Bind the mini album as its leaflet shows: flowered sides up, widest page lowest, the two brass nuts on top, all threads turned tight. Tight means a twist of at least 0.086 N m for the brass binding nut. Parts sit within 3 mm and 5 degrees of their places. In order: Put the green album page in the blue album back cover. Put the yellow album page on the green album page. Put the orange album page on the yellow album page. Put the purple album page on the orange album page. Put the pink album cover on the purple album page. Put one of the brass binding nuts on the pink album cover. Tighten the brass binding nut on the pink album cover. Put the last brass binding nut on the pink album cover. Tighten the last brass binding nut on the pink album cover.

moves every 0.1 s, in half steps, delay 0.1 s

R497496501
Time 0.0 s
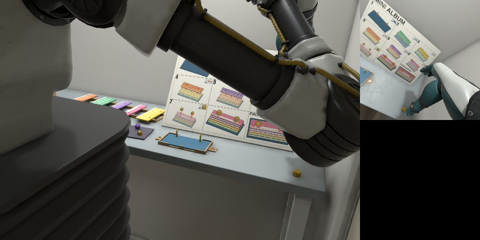C521 R567533431500600500537500593096t515488623i521606624m504606625r487607622l472604602e554530343

R497490501
R497476501e499480497
R497458501e496466500
R497442501e494454504
R496440500e495454507
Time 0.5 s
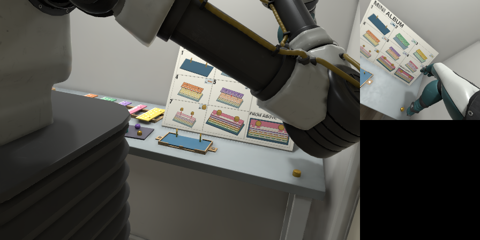C521 R567528431500600500537500593096t515488623i521606624m504606625r487607622l472604602e554527344

R496442500e495456507
R497450501e495458502
R497464503e493462495
Re495472492
hold
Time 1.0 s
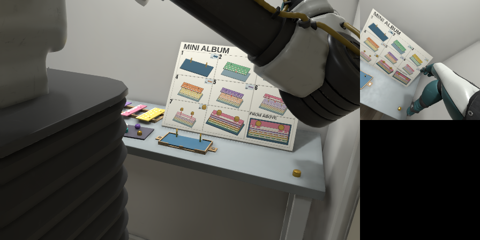C521 R567516431500600500537500593096t515488623i521606624m504606625r487607622l472604602e551517346

hold
hold
hold
hold
R497494501
Ri501500500r500494501l500499500
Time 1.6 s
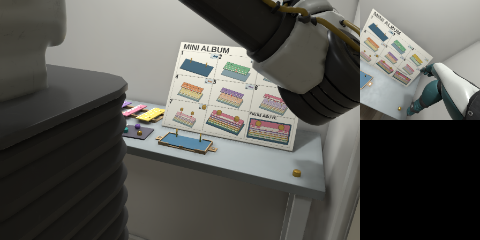C521 R567516431500600500537500593096t515488623i521606624m504606625r487607622l472604602e551517346

Ri502500500m501500500r500467498l502482507
Rm502500500r502438474l505451500
Ri502500500m502500500r502444453l507437475
Rr503467451l505454453
Rr502492471l503482460
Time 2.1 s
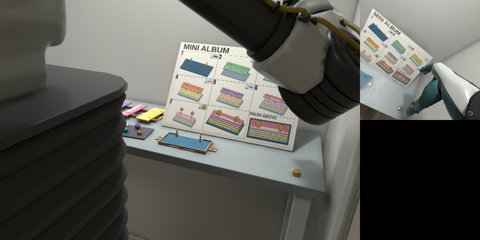C521 R567516431500600500537500593096t515488623i524605624m506606625r490541580l478539582e551517346

Rl500499479
Rl501500496
R490508498t500510501i500486501m500489500r500501496l501501496
R476530491t500512501m500488500
R460556482t500508501i500494500m500488500l500501498
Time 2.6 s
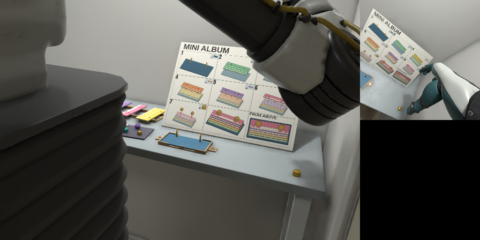C521 R566518431500600500537500593091t515493624i524597626m506601625r490540568l479538561e551517345

R447576477501500498500t500505500i500498500m500495500
R443580476t500504501i500498500m500499500
R450568481t500514501i499491501m500495500r500500498l500500498
R466546489t500504500i500499500m500497500r500500499l501500500
R482524497t500513500i500495500m500492499r500500498l500500498
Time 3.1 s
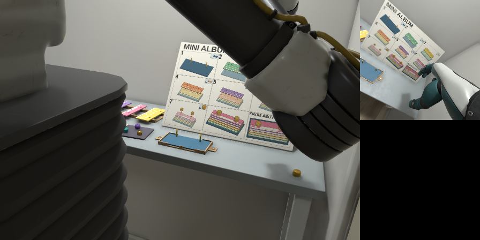C521 R555535426500600500537499593069t515506625i523589626m506591625r490540566l479539559e546522332

R493506502t500494499i500504499m500502500r500500501l500500501
hold
hold
hold
hold
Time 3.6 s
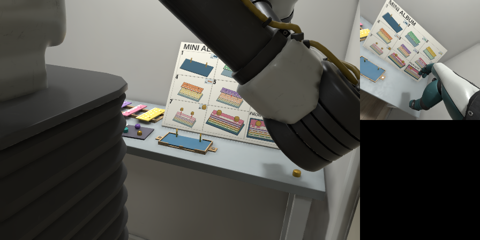C521 R554537425500600500537500593074t515502624i523592625m506592625r490540566l479539559e544525330

R497496503
R494494504
hold
R496496505
hold
hold
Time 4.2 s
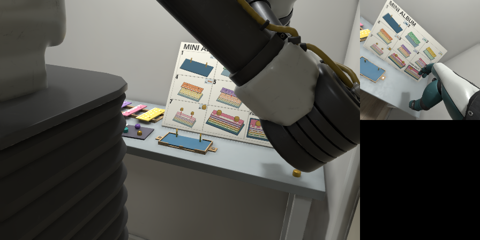C521 R553537426500600500537500593075t515502624i523592625m506592625r490540566l479539559e543526331

hold
B501502502
B504507507
B508514513
B511522519
B515529525
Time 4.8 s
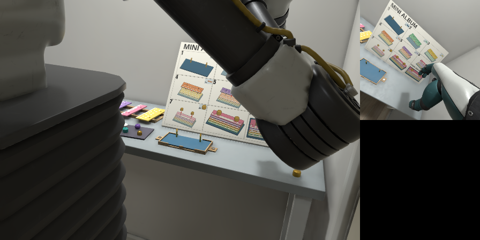C521 R551536429500600501536499593075t515502624i523592625m506592625r490540566l479539559e541526336

B518536532
B521541537
B523547542
B525551545
B527556549
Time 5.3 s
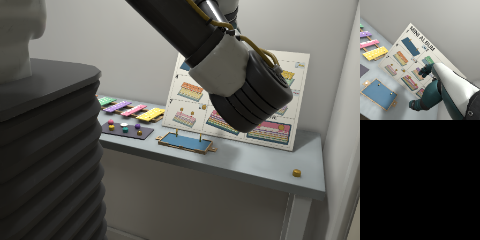C521 R526536458500600500524500597075t515502624i523592625m506592625r490540566l479539559e528527365

B529560553
B531564557
B532566559
B532567559
B532568559
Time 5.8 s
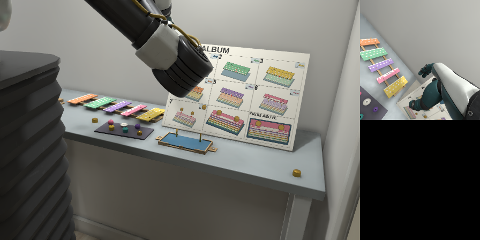C521 R475537503500600500503500600075t515502624i523592625m506592625r490540566l479539559e494526416

B532567559
B531566559
B530564557
B529562555
B528558552
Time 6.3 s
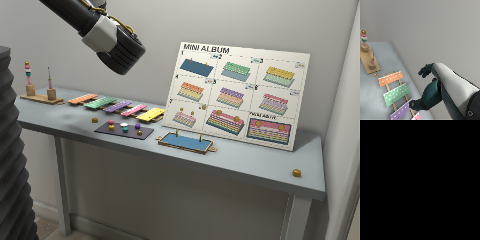C521 R416537534500600500482500598075t515502624i523592625m506592625r490540566l479539559e455526452

B527555549
B525550544
B522545540
B519539535
B516532529
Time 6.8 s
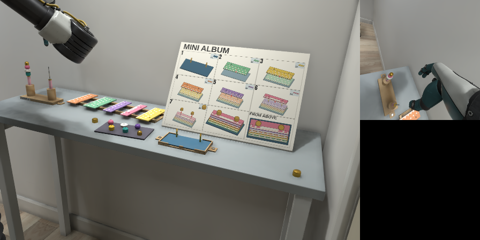C521 R371537549500600500467500594075t515502624i523592625m506592625r490540566l479539559e426525471

B513526523
B510519517
B506511511
B503505505
hold
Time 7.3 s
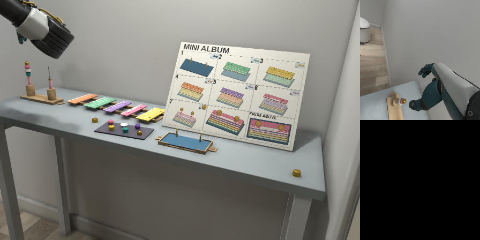C521 R347537553500600500460500591075t515502624i523592625m506592625r490540566l479539559e409525480

hold
hold
hold
hold
hold
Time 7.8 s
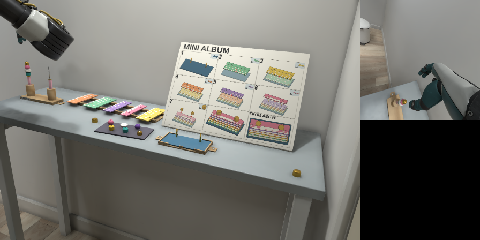C521 R347537553500600500459500591075t515502624i523592625m506592625r490540566l479539559e407526480

hold
hold
R520508503495514496500
R545518506493532491500
R568528507488548487500
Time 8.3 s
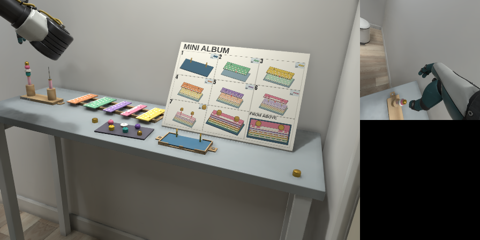C521 R348537553501600499462501592075t515502624i523592625m506592625r490540566l479539559e408526480

R580532503488558487500
R587532501490564488500
R588532500492566486500
R589530498495566485500
R592530495497566486500
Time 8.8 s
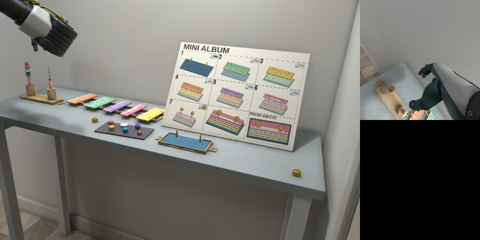C521 R368545554507599488509511599075t515502624i523592625m506592625r490540566l479539559e412523477

R595528492499566485500
R596528490502564484500
R587534484504564489500
R576540480507566494500
R567544472505566498500
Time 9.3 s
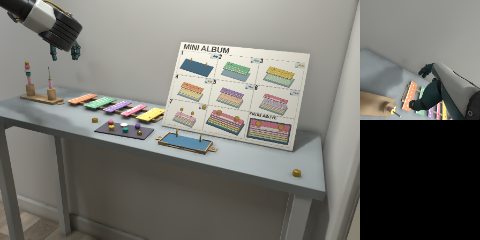C521 R392553551510598483561508579075t515502624i523592625m506592625r490540566l479539559e418518474

R558546467506566500500
R553546463506564500500
R554546461509564499500
R552544460509562499500
R552542460510562497500
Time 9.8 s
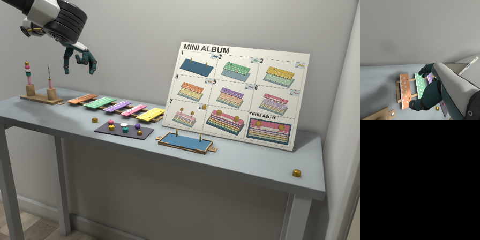C521 R408566542501599486595503530075t515502624i523592625m506592625r490540566l479539559e424510470

R556544455510566497500
R557544453508566497500
R555540453508564495500
R548536454508560495500
R537528465510550495500
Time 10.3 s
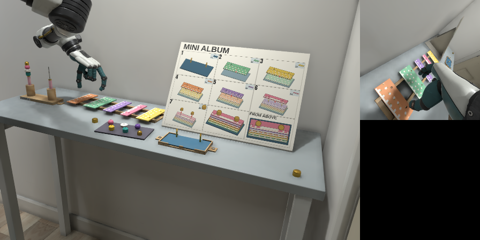C521 R420577533498600494598501482075t515502624i523592625m506592625r490540566l479539559e427504469

R527520474508538497500
R514508486505522498500
R505500493
hold
R498496499500500500500
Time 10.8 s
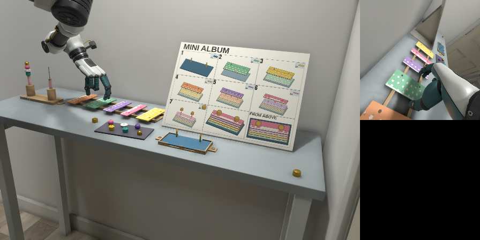C521 R427582527500600500589500455075t515502624i523592625m506592625r490540566l479539559e429500470

hold
hold
hold
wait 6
R500510504t500505501i500497501m500498500
R501524509t501516500i500491500m500493499r500500498l500500498
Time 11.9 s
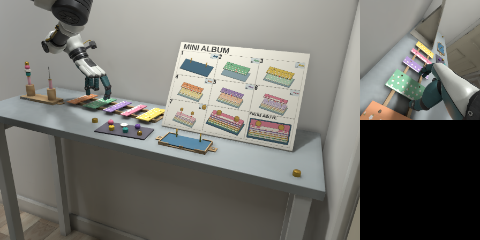C521 R427582528500600500589500455074t515502624i523592625m506592625r490540566l479539559e428502469

R500532506t500507501i500496501m500497500r500500499l501500500
R497528503t501518498i500490500m500491499r500500498l500500498
R498522499t499493500i500503500m500501501r500500501l500500501
R496516499l500500501
R499510497t500486500
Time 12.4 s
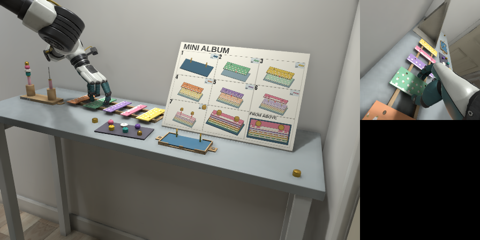C521 R427588529500600500589500455054t515515624i523584626m506585625r490540565l479539558e422517464

Rm500502500
Rt500498500
hold
hold
Rt500504500i500496500m500495500
Rt500503500
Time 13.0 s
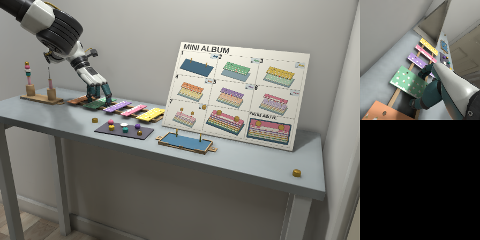C521 R427590529500600500589500455067t515505625i523588626m506588626r490540566l479539559e420519464

Ri500496500m500495500
Rt500503500i500495500m500495500
Rm500495500
Rt500503500i500495500m500495500
Rt500498500i500495500m500498500
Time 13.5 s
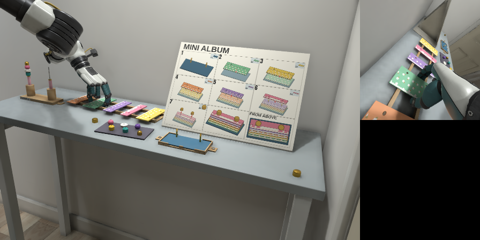C521 R427590529500600500589500455057t515509625i523581626m506580626r490540566l479539559e420519464

Ri500495500m500500499
Rt500503500i500499500m500498499
Rt501512500i500499500m500495499r500500498l500500498
Rt501518499i500497499m500493499r500500497
Rt501515499i500495499l501500497
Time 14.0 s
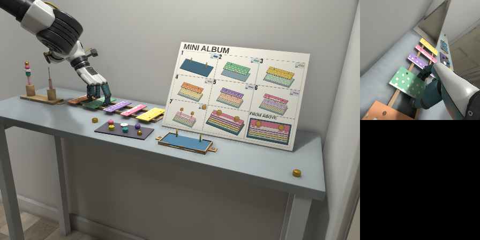C521 R427590529500600500589500455055t515509625i524579626m506579625r490540565l479539558e420519464

Rt500515498i499493499m500491498r500500497
Ri499492499r500500497l501501497
hold
Rr500500497l500500498
Rr500500497l500500498
R497492501501498498500
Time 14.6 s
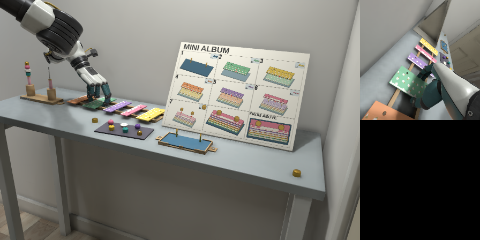C521 R427590529500600500589500455054t515510624i523579625m506579625r491540561l479540554e420519464

R497470501501492498500
R495446507500484500500r499501498l500501498
R482438523500466500500
R468448543500450500500
R457468561500442500500
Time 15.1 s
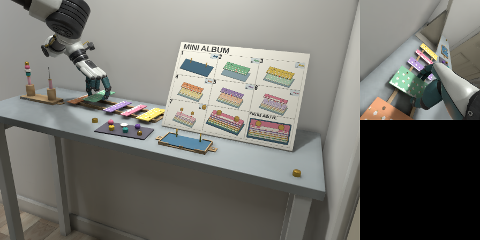C521 R426582530500600500594500466054t515510624i523579625m506579625r490541557l479541552e427506467

R454484568500442500500i500494500r500502499l500501500
R455496562498448499500
R463498552501456498500
R476498534501474498500
hold
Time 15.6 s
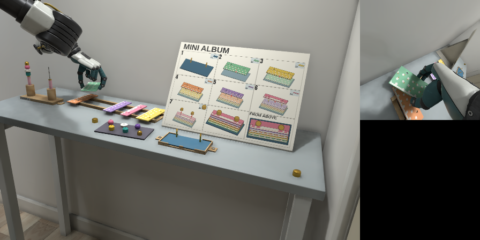C521 R416578545500600500599500510054t515510624i524579626m506579625r490542556l478542551e418521466

R497498501500498500500
hold
hold
B500500497
B500499490
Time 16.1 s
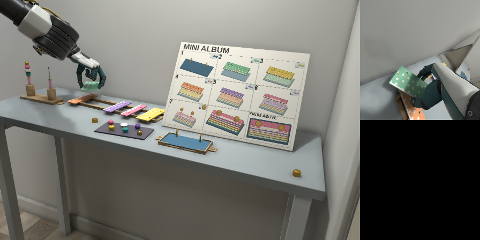C521 R415578547500600500599500515054t515510624i524579626m506579625r490542556l478542551e417523466

B499498479
R498498499 B498496467
B498495455
B498495445
B498494437
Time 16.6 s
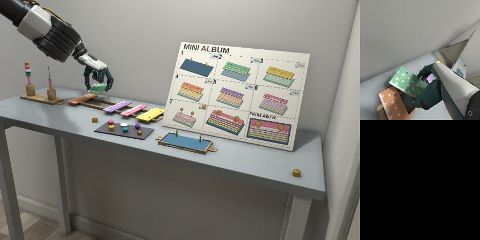C521 R430579535500600500600500504054t515510624i524579626m506579625r490542556l478542551e423523452

B497493430
B497492425
B496492420
Rt501515499i499493499 B496492419
B496492419
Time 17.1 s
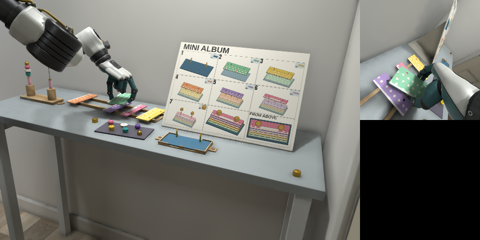C521 R459579500500600500597500478054t515510624i524579626m506579625r490542556l478542551e431523421

B497492419
B497493424
B497493428
B497494436
B498494444
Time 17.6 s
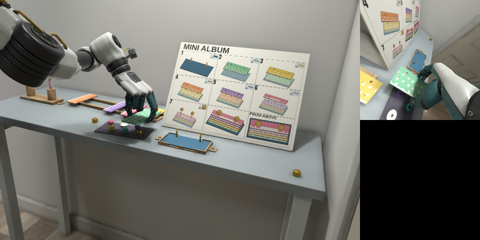C521 R479578457500600500588500452054t515509624i523579625m506579625r490542556l478542551e430523390

B498495453
B499496464
B499498475
B499499487
hold
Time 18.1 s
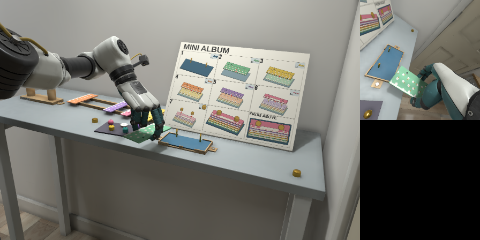C521 R484579435500600500580500441054t515509624i523579625m506579625r490542556l478542551e427523377

hold
hold
R500498504500496500500
R511496515500476500500
R522496528500454500500
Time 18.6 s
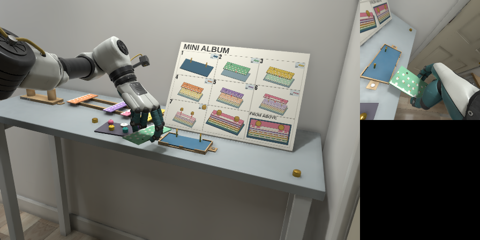C521 R484579434500600500580500440054t515509624i523579625m506579625r490542556l478542551e427523376

R529496535500440500500
R529496535500438500500
R531496536500436500500
R531496536500436500500
R533496536501436498500
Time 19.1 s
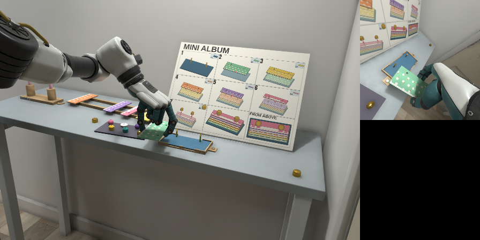C521 R491578441500600499598500482054t515509624i523579625m506579625r490542556l478542551e431516373

R533496536501436498500
R534496534500438500500
R535496531500438500500
R536494529502436501500
R538494523502438501500
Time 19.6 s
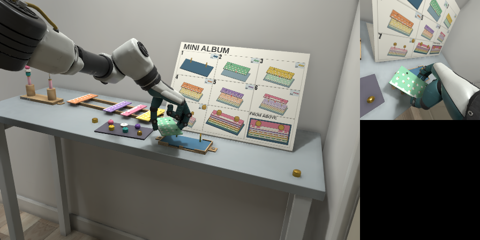C521 R499578449500600499594501535054t515509624i523579625m506579625r490542556l478542551e435510373

R537494510502440501500
R535496498501444498500
R529496486501448498500
R520496476501452498500
R514496469500454500500
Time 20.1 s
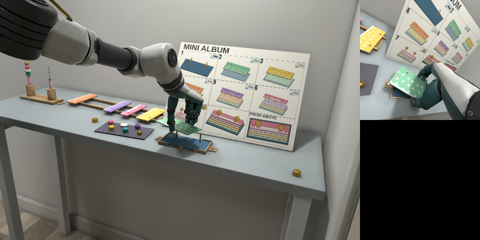C521 R509578450500600499563501578054t515509624i523579625m506579625r490542556l478542551e440504377

R512508470500458500500
R508518479500462500500
R499520491500474500500
hold
hold
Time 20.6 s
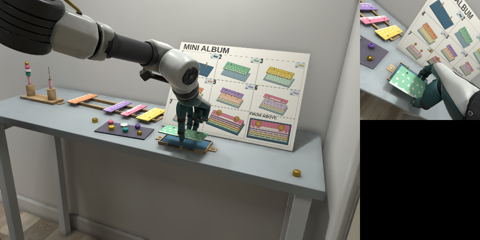C521 R512582445500600500537500593054t515509624i523579625m506579625r490542556l478542551e440506382

hold
R496496499
hold
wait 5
R494494498
hold
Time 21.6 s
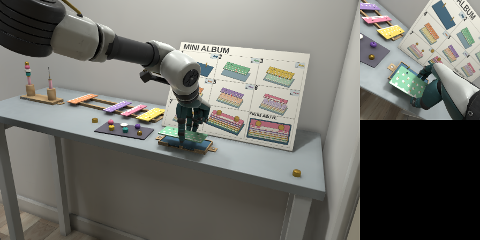C521 R512582445500600499537500593054t515509624i523579625m506579625r490542556l478542551e440506382

hold
hold
R502496518
R508498535500498500500
R509500544
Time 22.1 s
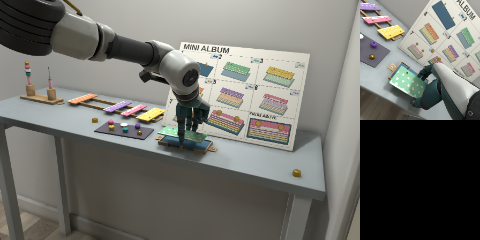C521 R512582445500600499537501593054t515509624i523579625m506579625r490542556l478542551e440506382

R508500535
R503500520
R499502508
R497502501
R496504499
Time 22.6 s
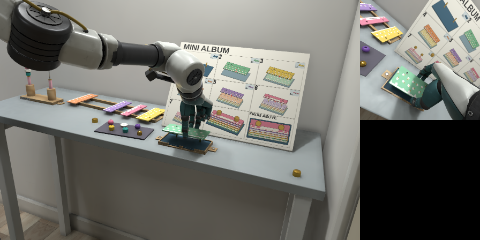C521 R514583453500600499536501593054t515509624i523579625m506579625r490542556l478542551e439514392

R496504499
R496502499
hold
hold
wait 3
R496494500
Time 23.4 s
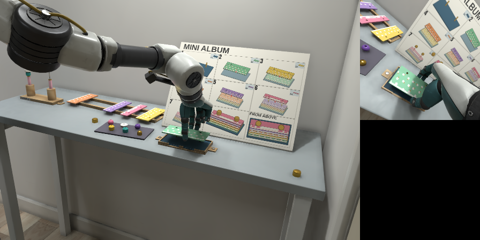C521 R514584453500600500536500593054t515509624i523579625m506578625r490542556l478542551e439514393

R496488500
R497484501
R497482497
R491486484
R484490470
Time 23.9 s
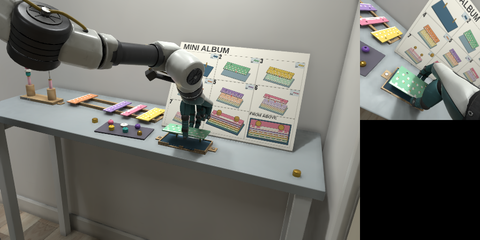C521 R514582452500600499536501593054t515509624i523579625m506578625r490542556l478542551e439513391

R483494466
R484494470
R489494483
hold
hold
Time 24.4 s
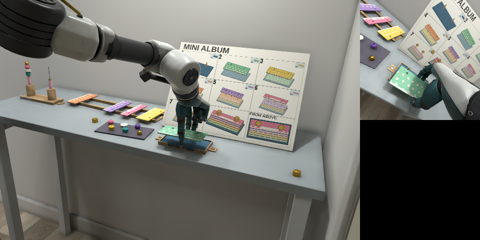C521 R511582446500600500536500593054t515509624i523579625m506578625r490542556l478542551e440506382

hold
hold
hold
hold
R503498514
R510500530
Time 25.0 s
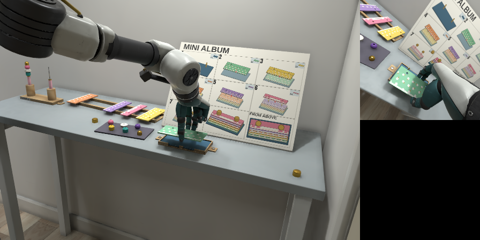C521 R511582446500600500536500593054t515509624i523579625m506578625r490542556l478542551e440506382

R513500537499498502500
R509500531
R503502520
R497504507
R496502500
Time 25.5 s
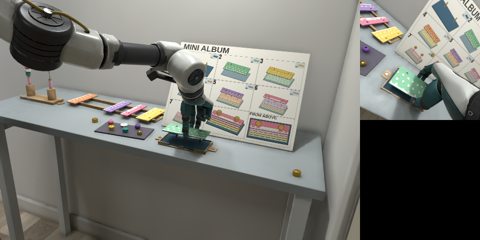C521 R514583453499600499535501593054t515509624i523579625m506578625r490542556l478542551e439514393

R497502497
R496502499
R498504499
hold
R496498500
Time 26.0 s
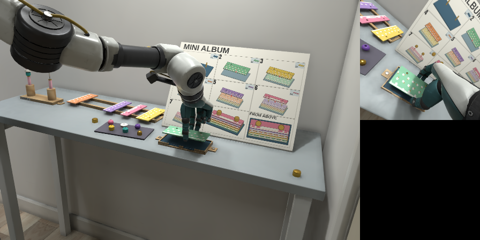C521 R514585453499600499535501593054t515509624i523579625m506578625r490542556l478542551e439515395

hold
hold
hold
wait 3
R497500501
R497506501
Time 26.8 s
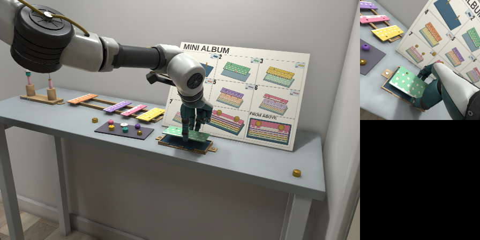C521 R514585453499600499536501593054t515509624i523579625m506578625r490542556l478542551e439515395

R496510500
R496508499
R496506499
R496508500
hold
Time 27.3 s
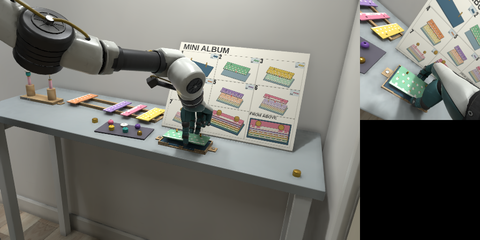C521 R514588453499600499536501593054t515509624i523579625m506578625r490542556l478542551e438517398

Rt499515499i500494499
hold
hold
hold
R496496499t501512500i500496500m500493499
